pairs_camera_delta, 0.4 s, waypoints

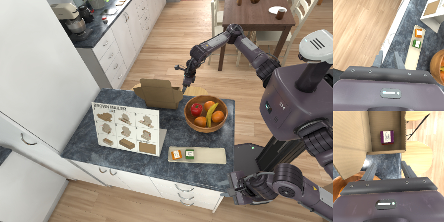R 117 -158 1179, -19 55 81, 20 -79 58, 72. L 234 328 730, -40 43 81, -13 -90 41, 30. Base. Camera 1885, -13 -61 -79

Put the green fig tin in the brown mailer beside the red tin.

R: position x=+48 y=+26 z=-64 rotation rx=+0.8 ry=-5.2 rz=+1.8 | L: position x=+0 y=+0 z=+0 | base forward=+0 left=+0 turn_left=+0.0
